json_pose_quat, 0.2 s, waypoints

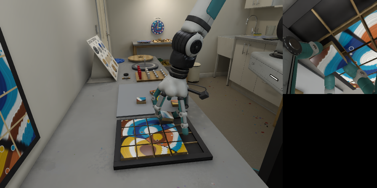R 497 195 50, 22 0 -98, 92 33 21, 47, tips 0 -31 147, 106 -34 135, 18 26 147, -19 26 146, -105 -34 135. Camera 451 714 364, 23 -88 -41, -97 -24 -4
{"arm": {"position": [0.497, 0.195, 0.050], "rotation": [0.089, 0.576, 0.810, 0.064], "gripper": 0.047, "thumb": [0.000, -0.031, 0.147], "index": [0.106, -0.034, 0.135], "middle": [0.018, 0.026, 0.147], "ring": [-0.019, 0.026, 0.146], "little": [-0.105, -0.034, 0.135]}}

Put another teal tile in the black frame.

{"arm": {"position": [0.496, 0.195, 0.042], "rotation": [0.088, 0.573, 0.812, 0.063], "gripper": 0.032, "thumb": [0.000, -0.028, 0.146], "middle": [0.017, 0.022, 0.146], "ring": [-0.018, 0.023, 0.146]}}
